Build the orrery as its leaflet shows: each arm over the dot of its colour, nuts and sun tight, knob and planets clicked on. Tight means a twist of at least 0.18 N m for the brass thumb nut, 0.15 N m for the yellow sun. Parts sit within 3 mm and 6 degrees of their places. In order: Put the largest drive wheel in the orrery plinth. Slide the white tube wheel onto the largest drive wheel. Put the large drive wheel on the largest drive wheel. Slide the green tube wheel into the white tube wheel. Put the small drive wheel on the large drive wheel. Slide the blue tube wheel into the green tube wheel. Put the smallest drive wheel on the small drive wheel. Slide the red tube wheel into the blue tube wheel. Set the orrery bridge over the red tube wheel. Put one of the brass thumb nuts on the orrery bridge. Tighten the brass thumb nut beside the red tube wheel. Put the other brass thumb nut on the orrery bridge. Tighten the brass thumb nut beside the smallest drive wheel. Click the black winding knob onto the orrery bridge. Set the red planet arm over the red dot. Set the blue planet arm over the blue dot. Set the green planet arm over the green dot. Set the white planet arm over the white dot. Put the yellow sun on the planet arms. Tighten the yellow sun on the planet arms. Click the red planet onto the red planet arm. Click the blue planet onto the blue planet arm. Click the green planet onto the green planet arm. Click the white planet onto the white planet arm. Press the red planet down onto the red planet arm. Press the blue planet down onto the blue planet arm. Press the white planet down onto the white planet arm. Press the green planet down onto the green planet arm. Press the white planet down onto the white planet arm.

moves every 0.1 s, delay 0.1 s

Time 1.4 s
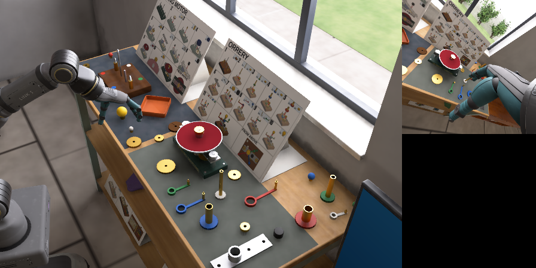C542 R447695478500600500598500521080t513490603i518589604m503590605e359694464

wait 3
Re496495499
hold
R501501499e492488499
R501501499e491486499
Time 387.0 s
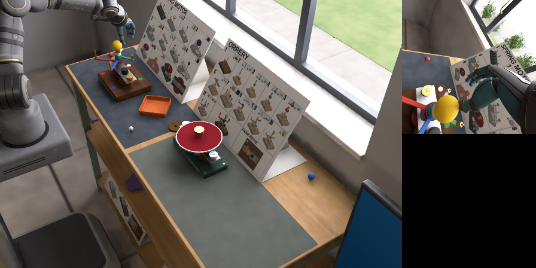C542 R431721629500600500538500592045t510511604i520569605m505569605e362653561

R496499480t504496501e498487486
R490500478t504493500
R483500482
R478500489t505492500
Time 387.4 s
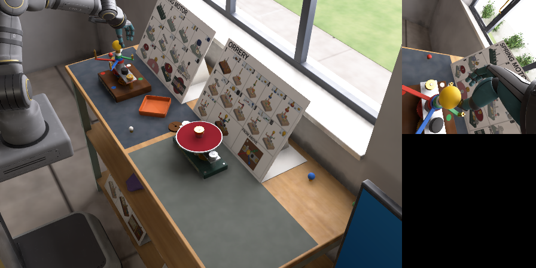C542 R430721624500600500538500592044t510512604i520569605m505569605e362650558

R478500493t506494500
R483500493t506498500
R491500492500495500500t504501500
R497499493500484500500t499504500
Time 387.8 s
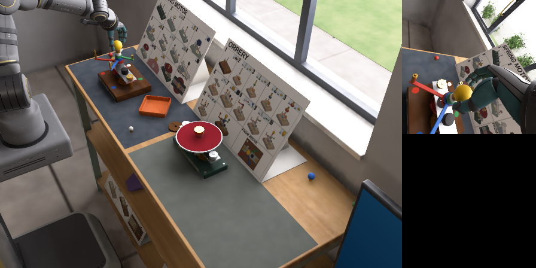C542 R424721621500600500538500592051t515504604i520569605m505569605e358646553

R500500496500473500500t497505500
R501499498500466500500
R501499499500470500500
hold
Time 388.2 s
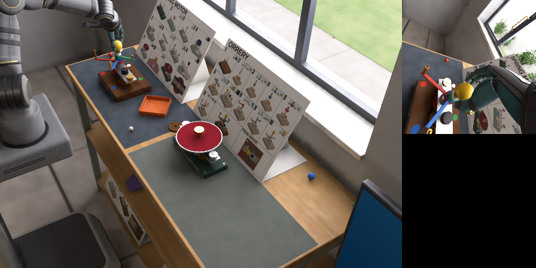C542 R423721620500600500512500599047t513509604i520569605m505569605e363645552

R501499499500491501500
hold
Rt500505500i500495500m500495500
R500500500
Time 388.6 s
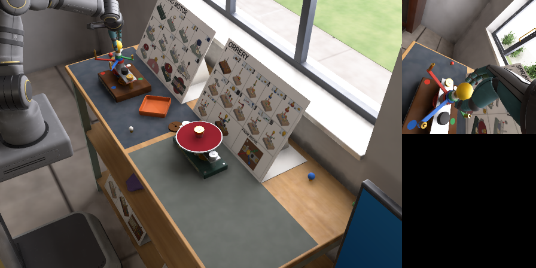C542 R423721620500600500499500600046t513509604i520569605m505568605e366646553

R500500500t500505500i500495500m500495500
Rt500504500i500495500m500495500
Rt500504500i500495500m500495500
Rt500504500i500495500m500495500
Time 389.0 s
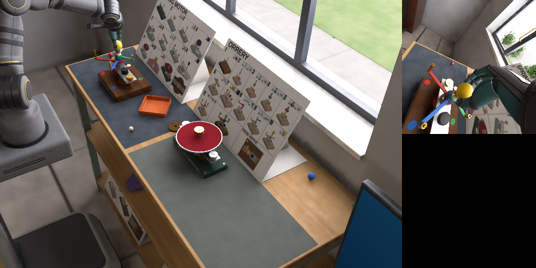C542 R423721620500600500499500600034t513515604i520562605m505562605e366646553

Rt500502500i500499500m500499500
Rt500509498i500497499m500496498
Rt501516496i499494498m500493497
Rt501518496i499492498m500492497
Ri499491498m500491497
hold
hold
Rt501517496
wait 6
R501500499500506500500
R501500499500512500500
R501500499500519500500
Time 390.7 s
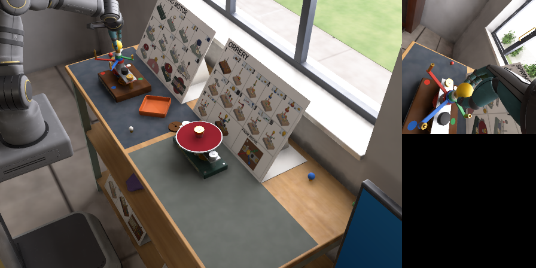C542 R423721620500600500502500600030t513517604i520560605m505560605e366646553

R501500499500524500500
R501500499500527500500
R501500499500528499500
R501500499500529499500
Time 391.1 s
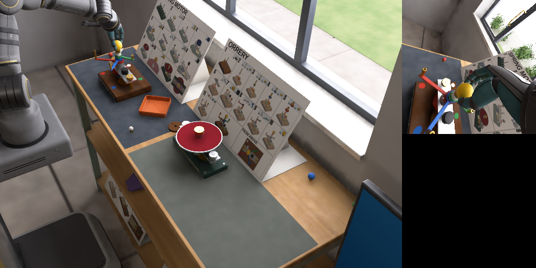C542 R423721620499600500527500596030t511517604i520560605m505560605e361645552

R501500499500529499500t506517497
R501500499500529500500
R501500499500528500500
R501500499500523500500t508517496
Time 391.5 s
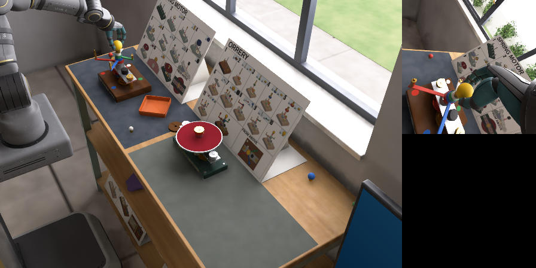C542 R423721620500600500556500583030t509518604i521559605m505561605e353647553

R501500499500494500500
Rt510517496
hold
R500500500
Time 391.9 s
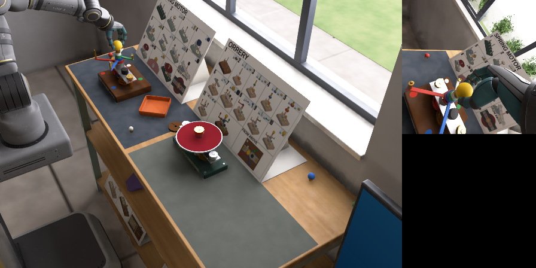C542 R424721620500600500556500583029t512518604i521560605m505560604e351648554

hold
Rt504510498i498494499m500495499
Rt501502500i500499500m500499500
Rt500499500i500501500m500501500
R500501500t500499500i500502500m500501500
Rt501498500i500502500m500502500
Rt501498500i500503500m500502500
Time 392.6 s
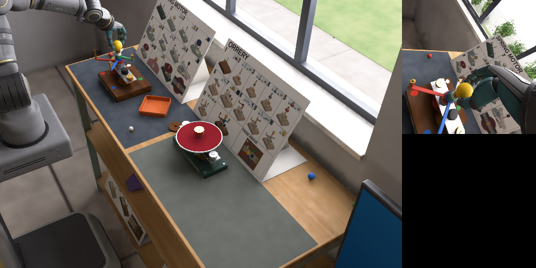C542 R423721620500600500554500584034t512516605i521562605m505562605e352647553

Rt501495500i500505500m500505500
Rm501505500
Rt500498500i499502500
Rm500501500
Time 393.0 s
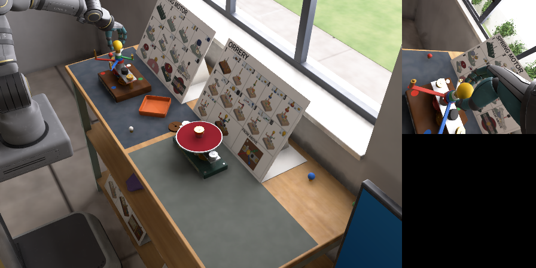C542 R423721620500600500554500584043t513511605i521567605m505567605e352647553

hold
R501499498
hold
hold
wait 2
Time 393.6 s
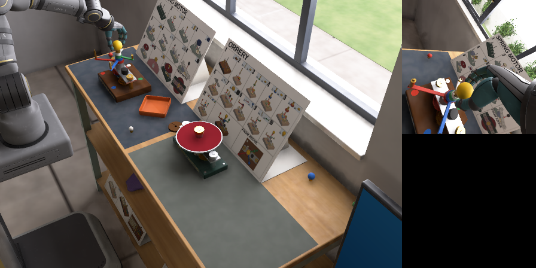C542 R423721620500600500554500584043t513511605i520567605m505567605e352647553

R501492500t500505500i500496500m500496500
R499485501i500495500
R494480504t500505500i500495500m500496500
R488483508t500501500i500500501m501500500
R482490512t500507499i500498500m500497500
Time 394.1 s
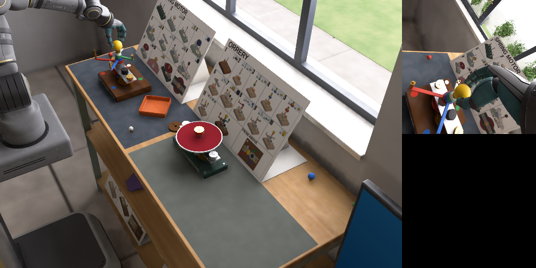C542 R423718620500600500554500584034t513516605i520562605m505563605e351646552

R477500517t500501500i500499500m500500501
R472511523t500507499i500495499m500496500
R469521530t500499500i500499500m500499500
R468530537m500499500
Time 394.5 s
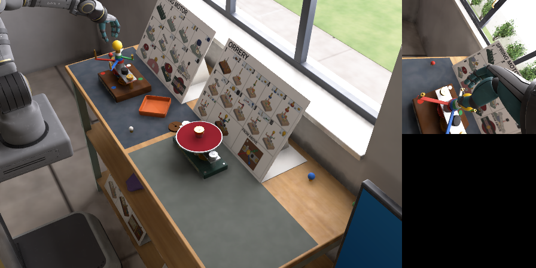C542 R416716625500600500554500584029t513519604i520560605m505562605e347648553

R470537543
R476542547i500501500
R483545549500499500500
R490546550
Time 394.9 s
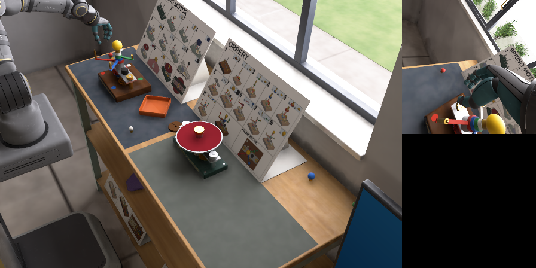C542 R406727638500600499554500584029t513519604i520560605m505561605e343657560

R496547551
R501546550
R505544548
R508538539
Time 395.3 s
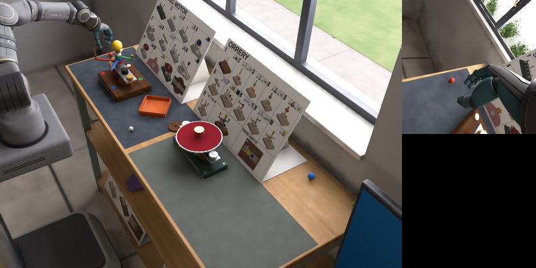C542 R403741654500600499554501584030t513518604i520561605m505561605e346672572

R508530530
R506518517
R504508509
hold
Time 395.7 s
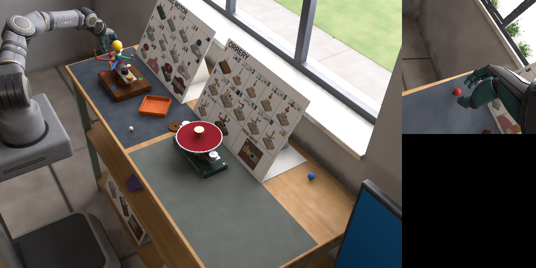C542 R405752665500600499554501584030t513518604i520561605m505561605e354686578

hold
hold
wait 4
R500506499
R500513498
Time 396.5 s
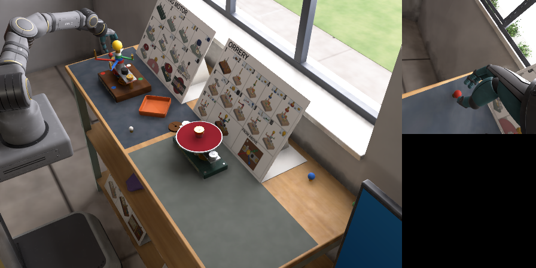C542 R406753666500600500554500584030t513518604i520561605m505561605e355687578

R500519498
R500518499t500502500i500497500m500497500
R500513499t500504500i500495500m500495500
R501508499t500504500i500495500m500495500
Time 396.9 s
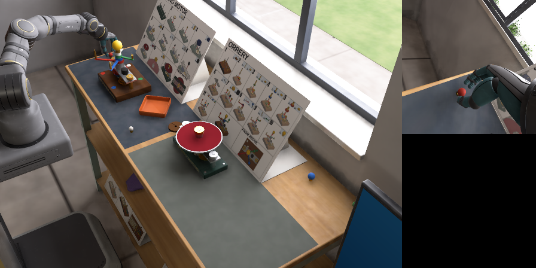C542 R405758666500600500554500584029t513519604i520560605m505560605e355689578

R501503499t500504500i500495500m500495500
Rt500503500i500495500m500495500
Rt500503500i500495500m500495500
Rt500503500i500495500m500494500
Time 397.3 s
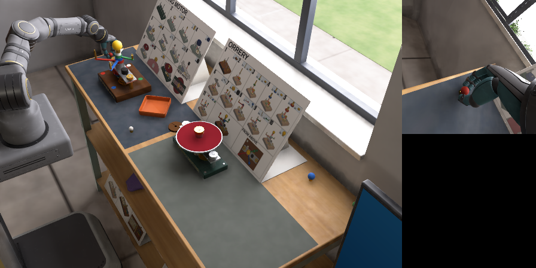C542 R405760666500600500554500584018t513523604i520554605m505554606e355690578

Rt500504500i500495500m500494500
Rt500499500i500500499m500496500
Rt500504499i499498499m500499499
Rt500509498i499496499m500498498
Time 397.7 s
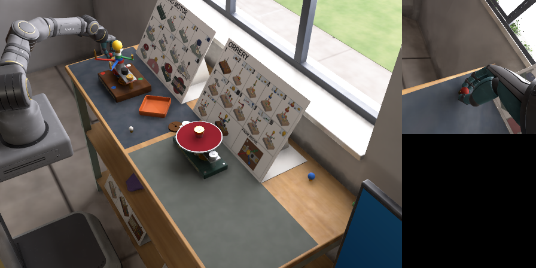C542 R405760666500600500554500584013t513523605i520550606m505549606e355690578

Rt500510497
Rt500507498i500497499
hold
Rm500496498
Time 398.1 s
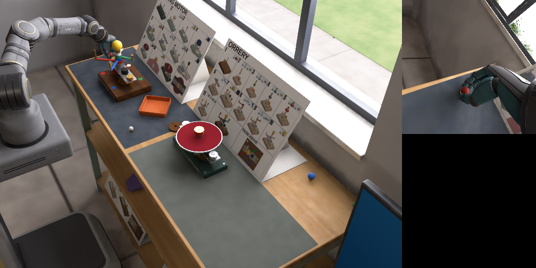C542 R405760666500600500553500584012t513525604i520550606m506550606e355690578

R500495499i499496499
R500487498t501507499
R500475492500503500500
R499464482500506500500t501507498
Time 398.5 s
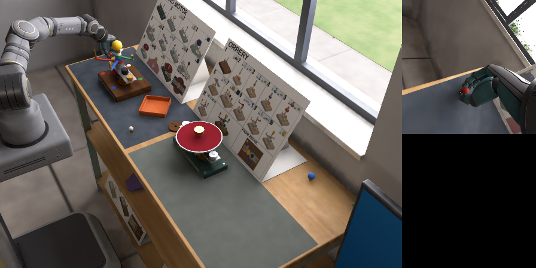C542 R405759666500600500553500584012t513525604i520550605m506549605e355689578

R497457471500510500500t501508498
R495453462500513500500
R495454455500516501500t501509497i499495498m499496498
R495455451500518500500
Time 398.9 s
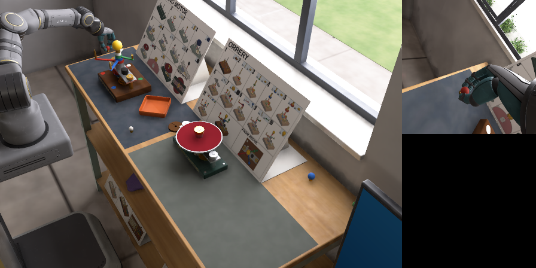C542 R405747659500600500560500580012t513525604i520550606m506549605e347680575

R494458448500519501500
R494460447499519500500
R494462446499519500500
R494465447499519500500
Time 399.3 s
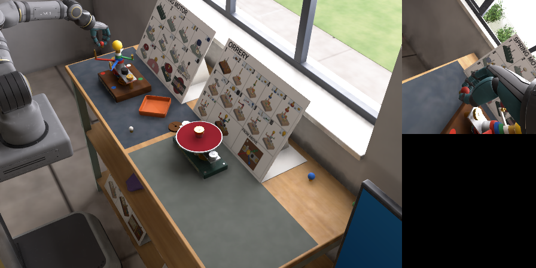C542 R403733643500600501575500566011t513525604i520550605m505549605e335670566

R495472452499517500500
R496480460499514500500e475500480
R498489471499510500500
hold
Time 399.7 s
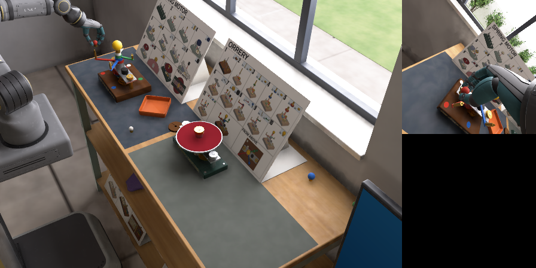C542 R401724628500600501586500551011t513525604i520550605m505549605e325666557

R500498493500503500500
hold
hold
hold
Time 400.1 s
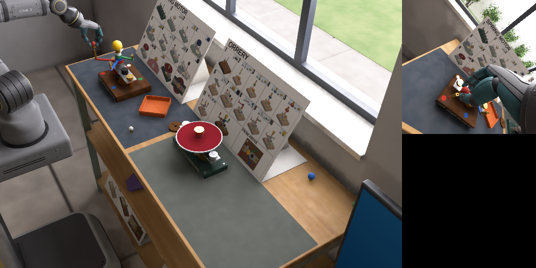C542 R400722624500600500588500547011t513525604i520550605m505549605e322667555

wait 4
R501503499
R500506499
R500508499
R500507499
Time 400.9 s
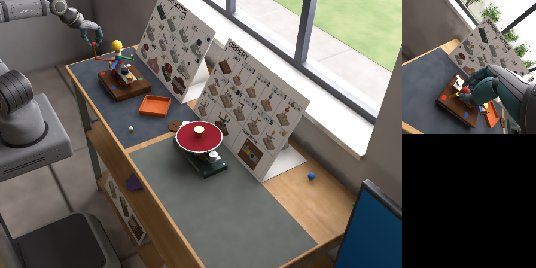C542 R400723624500600500588500547011t513525604i520550605m505549605e322667555

R501507499
R501506499
hold
R501502500
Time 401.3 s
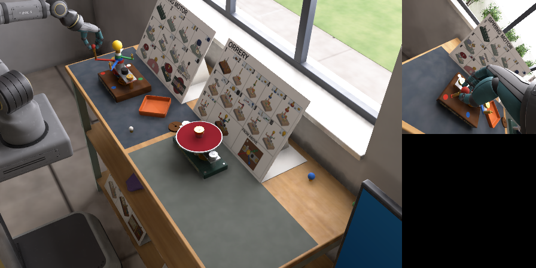C542 R400725624500600500588500547011t513525604i520550605m505549605e322668555

hold
hold
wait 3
R502500503t501512497i499494498m500496498
R502501506t501509498i499495499m500496499
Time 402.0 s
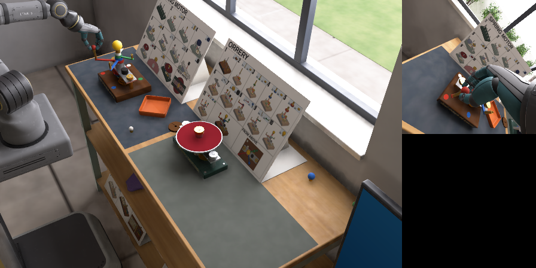C542 R400726624500600500588500547011t513525604i520550605m505549605e322668556

R502501506t500503499i500498499m500499499
Rt500499500i500501500m500501500
Rt500498500m500501500
Rt500498500i500502500m500502500
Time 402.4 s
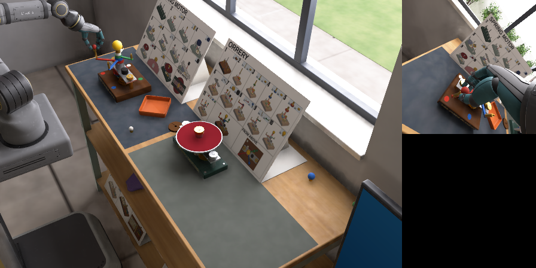C542 R400726626500600500588500547013t513524604i521550605m505550605e323669557

Rt500498500i500503500m500503500
Rt500498500
Ri500504500m500504500
Rt500501500m500504500
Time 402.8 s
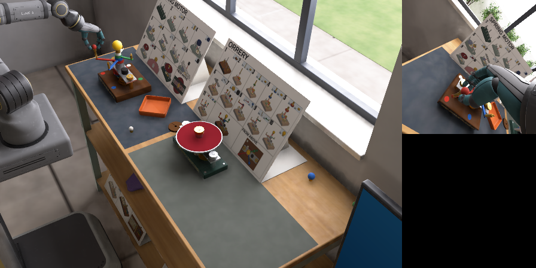C542 R400726626500600500588500547018t513522604i521553605m505553605e323669557

Rt500501500
R502498500i499501500
R502493499
R502486498t500499500
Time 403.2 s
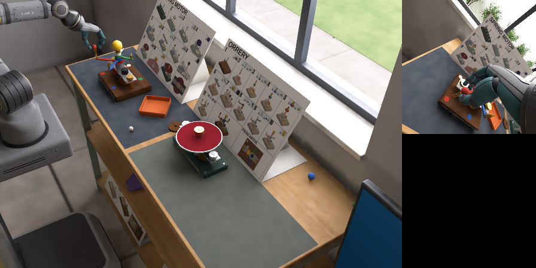C542 R400726626500600500588500547021t513523604i521556605m505556605e323669557

R501484498
R501485499
hold
R501495500
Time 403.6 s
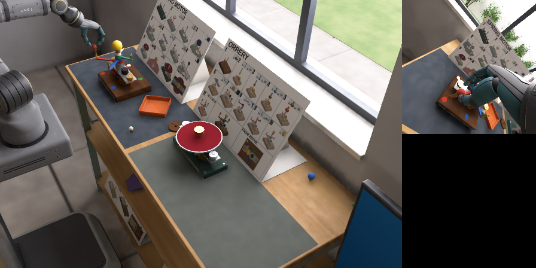C542 R400722625500600500588500547022t513522604i520556605m505557605e323667556

hold
R501499499t500502500i500497500m500498500
Rt500504500i500495500m500495500
Ri500495500
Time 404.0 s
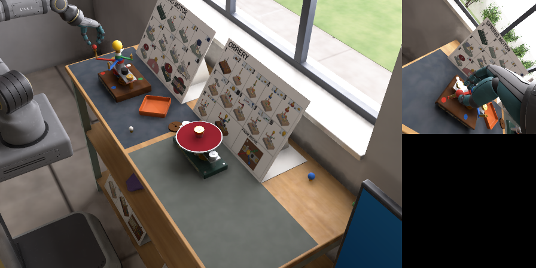C542 R400721625500600500588500547021t513522604i520556605m505556605e323667556

Rt500504500i500495500m500495500
Rt500503500i500495500m500495500
Rt500503500i500495500m500495500
Rt500503500i500494500m500495500
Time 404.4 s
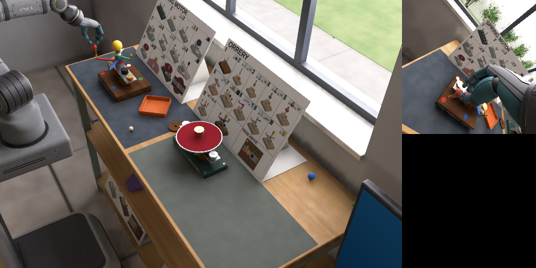C542 R400721625500600500588500547010t513527604i520549606m505550605e323667556

Rt500503500i500494500m500495500
Rt500504501m500495500
Rt500504500
Rt500505500
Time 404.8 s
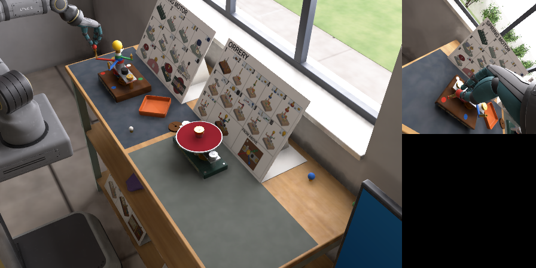C542 R400721625500600500588500547001t513530604i520543606m505544605e323667556

R501503500t500505500
R501506500t500504499i500497499m500498499
R501511499t501509497i499495498m500495498
R501513499t500507497i499496498m500496498
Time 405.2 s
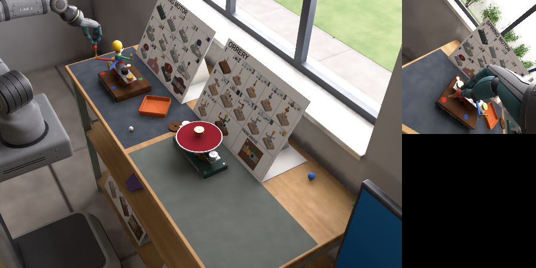C542 R400722625500600500588500547000t513534605i520542606m505542605e323667556

R501513499t500503498i499498499m500498499
R501512499t500505498
R502511500t500507498i499494498m500497499
R502508500t500507498
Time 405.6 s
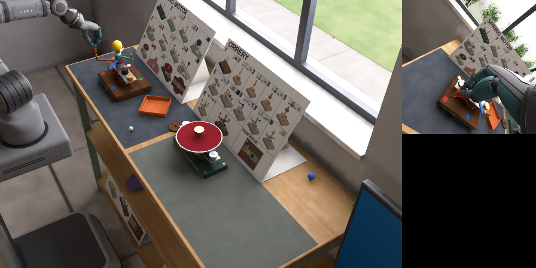C542 R400724625500600501588500547000t513534604i520542605m505540604e323668556

R502502499
R502495499
R502491499
R502489499
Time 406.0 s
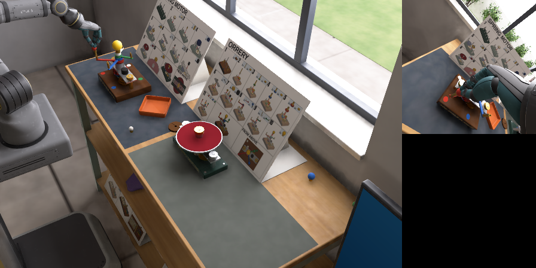C542 R400724625500600500588500547000t514534604i521540605m506540605e323668556

R501490499t500506498i498499499m499499499
hold
Rt501510497i498497499m499497498
R501499500t501511496
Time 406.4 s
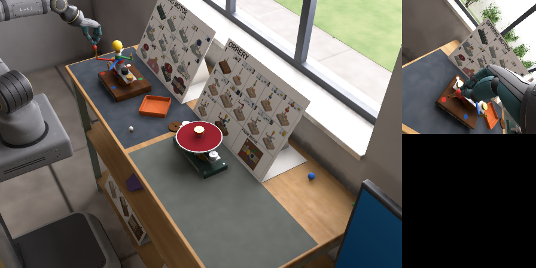C542 R400721625500600500588500547000t513535604i520541605m505540605e323667556

Rt501511496i498494498m500496498
Rt501511495m500495497
R501497500t501508497i498495498m500497498
R501493499t500501500i499499500m499500500
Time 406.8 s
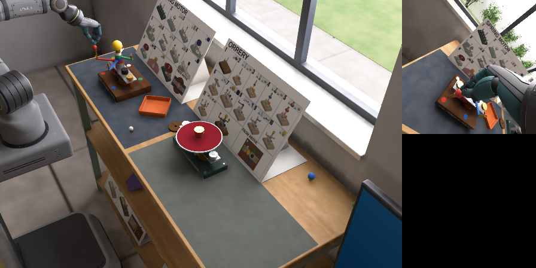C542 R400721625500600500588500547000t513537604i520541605m505540605e323667556

R501489499t499501499
R501487499
R501489500i500499500
hold
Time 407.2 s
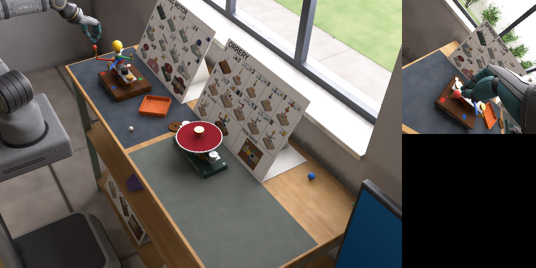C542 R400718625500600500588500547000t512535604i520541605m505541605e323666555

hold
hold
hold
B500498500
B501493500
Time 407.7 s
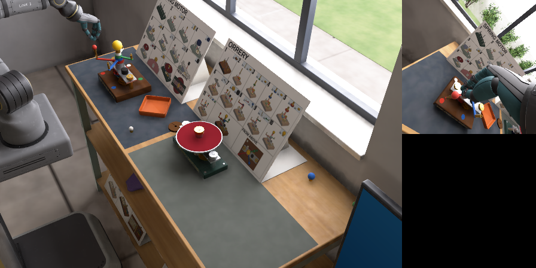C542 R400717625500600500588500547000t513535604i520542605m504541605e323665555

B502485500
B503477500
B503468500
B504460500
